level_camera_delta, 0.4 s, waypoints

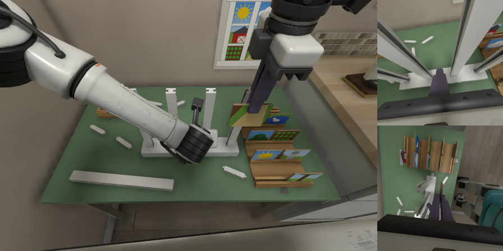R 147 268 258, 0 100 0, 1 0 -100, 5. L 7 474 315, -1 80 60, 100 0 1, 0. Base. Head -5 53. Camera 1339, 0 80 60, 100 0 0

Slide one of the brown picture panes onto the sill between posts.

R378407560501500500495 L500500500500500500501 B500500500 E500500
